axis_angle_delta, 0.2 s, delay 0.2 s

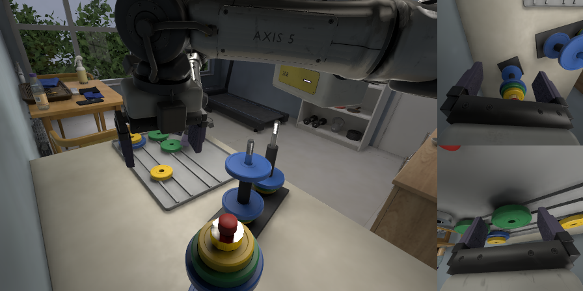R 474 -173 53, 37 3 -93, -7 100 0, 94. L 606 349 308, 3 -17 -99, -99 -14 0, 94. Base. Camera 639 658 479, -33 -81 -48, -94 35 6

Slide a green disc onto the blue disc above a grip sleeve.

right position: 0.1 -0.1 -0.4; rotation: -0.12 -0.04 -0.99 0.2
left position: 0.0 0.0 0.0
base: 0.0 0.0 0.0
